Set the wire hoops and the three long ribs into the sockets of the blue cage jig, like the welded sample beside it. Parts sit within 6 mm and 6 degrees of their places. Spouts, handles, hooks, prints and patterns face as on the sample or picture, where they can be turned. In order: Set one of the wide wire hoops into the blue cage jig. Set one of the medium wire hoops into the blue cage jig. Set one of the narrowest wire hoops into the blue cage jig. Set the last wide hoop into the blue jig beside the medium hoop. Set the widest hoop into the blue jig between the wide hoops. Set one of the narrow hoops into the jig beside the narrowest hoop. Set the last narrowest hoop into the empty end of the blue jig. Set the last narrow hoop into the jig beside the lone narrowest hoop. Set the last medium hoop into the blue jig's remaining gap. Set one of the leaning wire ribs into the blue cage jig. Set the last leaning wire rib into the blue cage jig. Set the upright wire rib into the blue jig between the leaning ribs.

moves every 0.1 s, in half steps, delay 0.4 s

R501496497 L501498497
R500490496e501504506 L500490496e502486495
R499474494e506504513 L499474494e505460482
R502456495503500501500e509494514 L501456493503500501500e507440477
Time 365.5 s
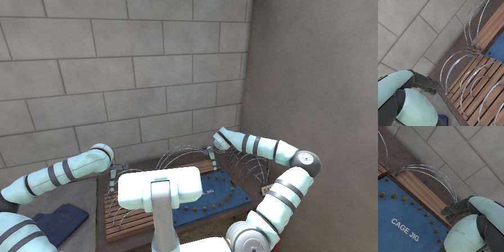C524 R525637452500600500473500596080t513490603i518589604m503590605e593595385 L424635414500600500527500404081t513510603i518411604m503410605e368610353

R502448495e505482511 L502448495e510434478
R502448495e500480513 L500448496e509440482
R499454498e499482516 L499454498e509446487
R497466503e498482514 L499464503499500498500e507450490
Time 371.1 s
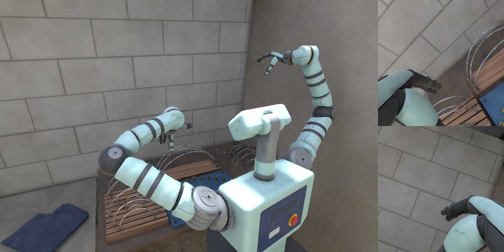C524 R590536513437570534483445581080t513490603i518589604m503590605e655583471 L474619460500600500553500415081t513510603i518411604m503410605e442587378

hold
hold
Lm500501500
R500496496 Li498500500m500513500
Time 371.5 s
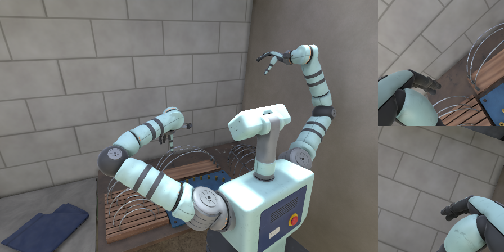C524 R589535512438570534482444581080t513490603i518589604m503590605e656583473 L473619459500600500554500416081t513510603i518411604m503410605e443587379

Li497500500m500540488
Li496500500m501547471
Lm502538460
Li498500500m502518467
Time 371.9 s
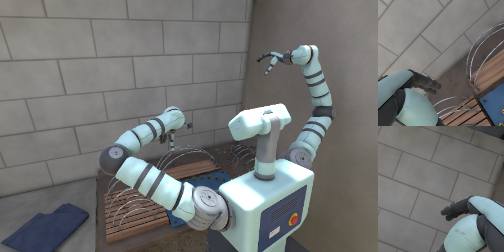C524 R590536513437570534482445581080t513490603i518589604m503590605e656583473 L474619461500600500554500416081t513510603i518411604m503411605e444587380

hold
Lm500501494
hold
L498498496
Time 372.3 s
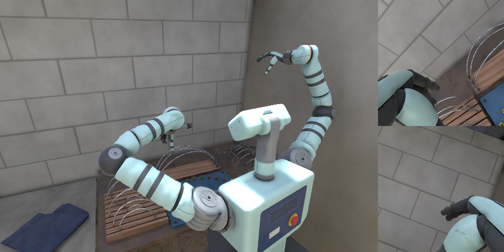C524 R590535513437570534482445581080t513490603i518589604m503590605e656583473 L474619460500600500554500416062t513510603i514411604m505461573e444587379

L497502497499502498500
L492508502500506496500e489522501
L485514505501510493500e481538498
L477522506502512490500e476554496
L468528506501514488500e474562492
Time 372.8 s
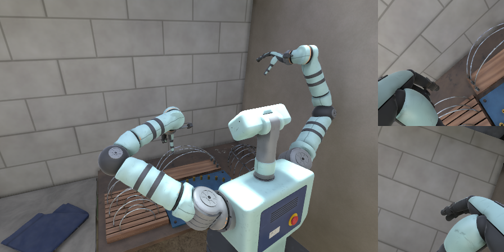C524 R590535513437570534482445581080t513490603i518589604m503590605e656583473 L474619460500600500554500416061t513511603i513411604m505463563e443587379

L455534503503516488500e473574484
L445538499507514490500e475576474
Re498500501 L435542493509512491500e480580465
L427544485510510493500e483582459
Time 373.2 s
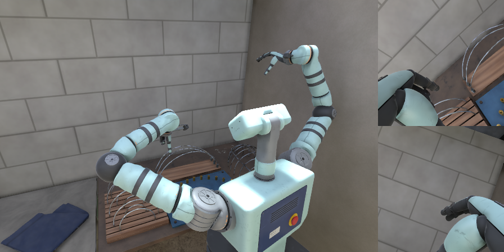C524 R590536513437570534482445581080t513490603i518589604m503590605e656583473 L470624462507600500546497411061t513511603i513411604m505463563e439598378

L419546478509506496500e489576452
L416546471507502501500e494566450
L418544465506500504500e499554445
L425542462504500505500e502550453
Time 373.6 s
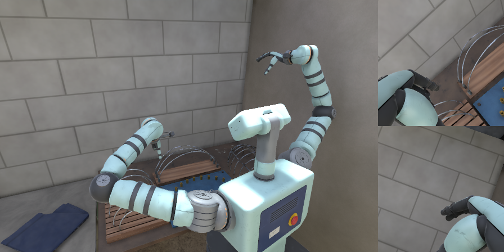C524 R590535513437570534482445581080t513490603i518589604m503590605e656583473 L457633462514599504536499407061t513511603i513411604m505463563e434615371

L437532463503498507500e505536458
L450524468503498507500e505528464
L466516474501498506500e504518476
L482508484
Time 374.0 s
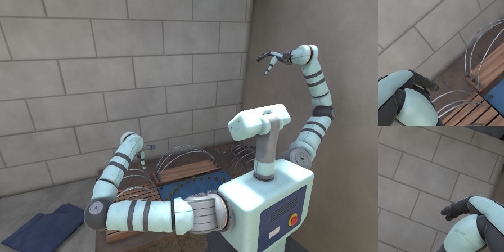C524 R590536513437570534482445581080t513490603i518589604m503590605e656583473 L441642456515599509534503406061t513511603i513411604m505463563e433625362

hold
hold
L502498499
hold
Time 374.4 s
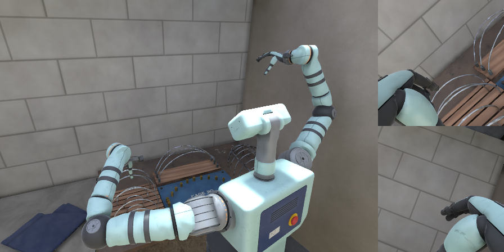C524 R590535513437570534482445581080t513490603i518589604m503590605e656583473 L429648449510599511535507407061t513511603i513411604m505463563e434632353

hold
hold
L503494497
hold
L503496497
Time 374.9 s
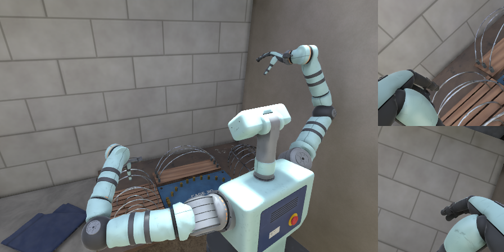C524 R590535513437570534482445581080t513490603i518589604m503590605e656583473 L428649449510599511535507407061t513511603i513411604m505463563e435632353

hold
hold
hold
L501502497t500494501i499506501
L501510497t500491500i499511498
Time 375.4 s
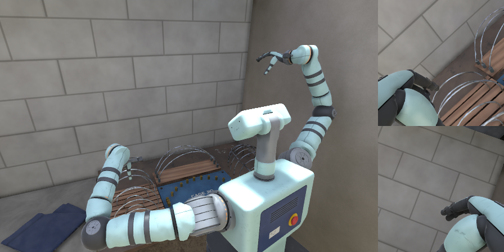C524 R590535513437570534482445581080t513490603i518589604m503590605e656583473 L429648449510599511535507407061t513511603i513411604m505463563e435632353

L501518497t500489496i500511496
L501520497t500487489i500511489
L501522497t500488487i500511488
L503524497t500489490i500510491
L504524498t501489495i501510496
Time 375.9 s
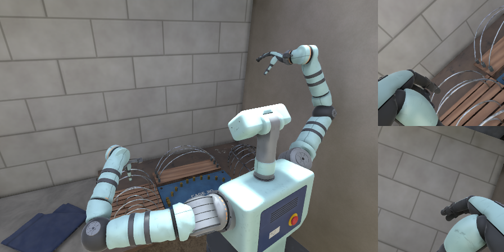C524 R590535513437570534482445581080t513490603i518589604m503590605e656583473 L428651449510599511535507407047t513502604i513422603m505463563e435633352

L502524499t501490498i501509499
L501524497502500499500t501488499i501512500
L501524497i501505500
L501522497i501505500
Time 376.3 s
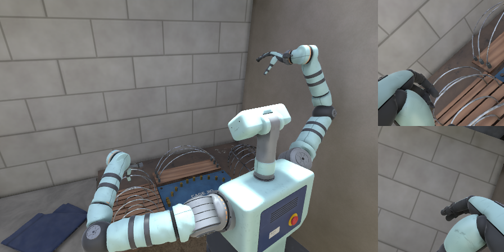C524 R590535513437570534482445581080t513490603i518589604m503590605e656583473 L429656448510599511535507407029t513489592i513433592m505463563e435635351

L501522497t501496500i501504500
L502522499t500503500i501504499
L502524499t500498498i501510496m500500498
L500524500t500501500i500501500m500500499
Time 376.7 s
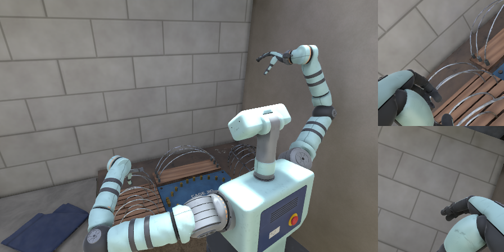C524 R590535513437570534482445581080t513490603i518589604m503590605e656583473 L429662448510599511535507407012t514477591i514443592m505463563e436638350

L500522500t500497499i500503499
L502520499t501490496i501506497m500500498
L501516497t500499500i499498501m500500501
L499512498t500501501i499496502
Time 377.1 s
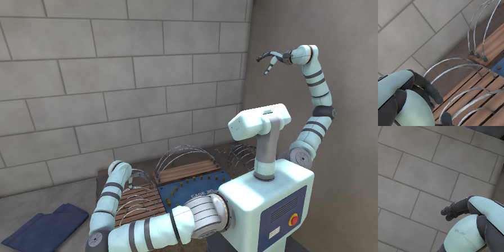C524 R590535513437570534482445581080t513490603i518589604m503590605e656583473 L429668449510599511535507407007t514476590i515450590m505463562e436641350

L502510499
L502508499
L502504499
hold
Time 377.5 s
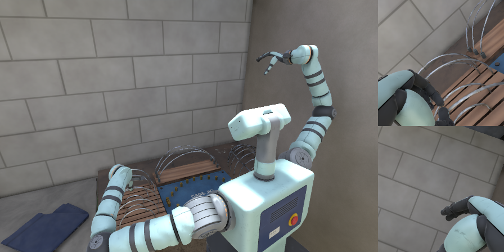C524 R590535513437570534482445581080t513490603i518589604m503590605e656583473 L428673449510599511535507407003t515472589i515450591m505463562e437644349

hold
hold
L502500499501500502500t500495500i501505500
L502502499
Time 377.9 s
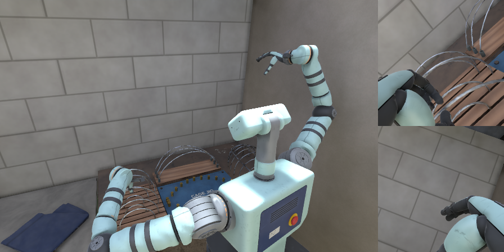C524 R590535513437570534482445581080t513490603i518589604m503590605e656583473 L429675449510599511535507407006t515474590i515447592m505463562e437645349

Li501505500
Lt500497500i500505500
Li500505500
Lt500498500i500505499
Lt500501500i500501499
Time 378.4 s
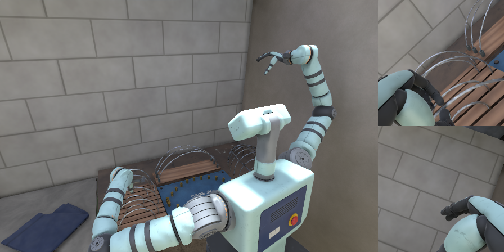C524 R590535513437570534482445581080t513490603i518589604m503590605e656583473 L429675449509599512535508407001t515470590i516451592m505463562e438646349

Lt501494496i502507495m500500499
Lt502487491i503513490m500500497
Lt503482487i504517487
Lt503483489m500500497
L502486499t503482489m500500497
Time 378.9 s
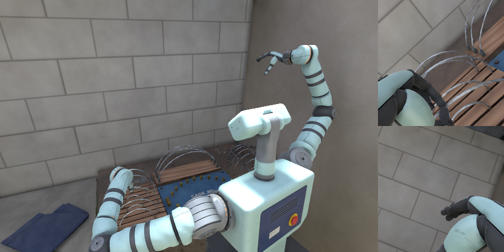C524 R590535513437570534482445581080t513490603i518589604m503590605e656583473 L429675449509599512535508407000t515469591i516455592m505463562e438646349

L501472497
L501456497i504516488m500500497
L502442499e492476512
L510424502500502500500
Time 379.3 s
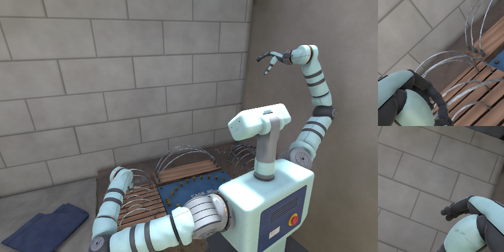C524 R590535513437570534482445581080t513490603i518589604m503590605e656583473 L429675449509599512535508407000t514467589i516457591m505463559e438646349

L519410507500506500500m500500498
L535410513500518500500
L550416518500532500500
L566428524500538500500m500499498
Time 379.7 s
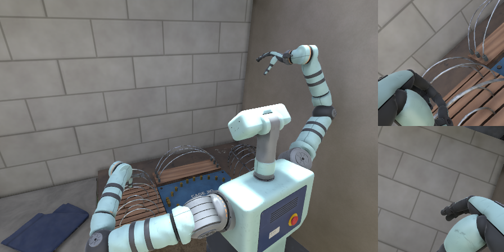C524 R590535513437570534482445581080t513490603i518589604m503590605e656583473 L429665449509599512535508407000t514467590i516457591m505463556e436639351

L578442530500538500500
L586456533502538499500
L591468535502538499500e502506572
L591478535500538500500
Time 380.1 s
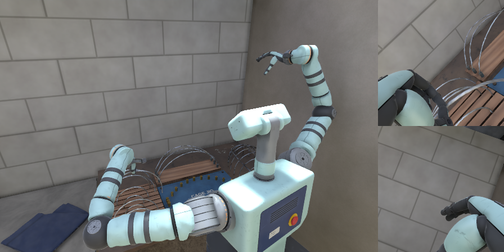C524 R590535513437570534482445581080t513490603i518589604m503590605e656583473 L437646453510599510519508402000t514467590i516457591m505463554e434632359

L594482536501538497500
L594488536501538497500
L596494535502538499500
L595496533502538499500
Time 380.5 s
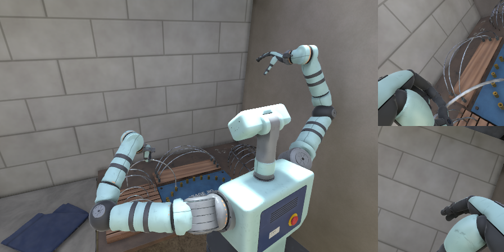C524 R590536513438570534482445581080t513490603i518589604m503590605e656583473 L457638461513599506490508401000t514467590i516457591m505462553e434631374

L595498533501538497500e533512581
L594500536501536497500e541514583
L594502536502536499500e546510580
L593504534502538499500e551510578
